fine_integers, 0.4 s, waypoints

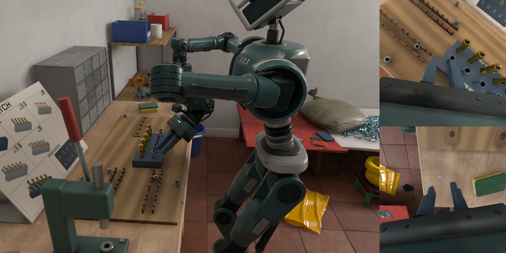R 367 -339 133, 0 0 -100, 97 25 0, 32. L 381 154 83, 64 37 -67, 51 -86 1, 23. Base. Camera 252 1066 598, 4 -90 -42, -100 -5 3
36681,-33886,13325,-19165,-24840,-33,3165,38072,15380,8296,-26020,-7167,-11493,2257,0,0,0

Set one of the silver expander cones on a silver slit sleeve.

36698,-33819,13334,-19174,-24856,-28,3165,35202,23072,8162,-28838,-9512,-4633,2770,-2,6,1
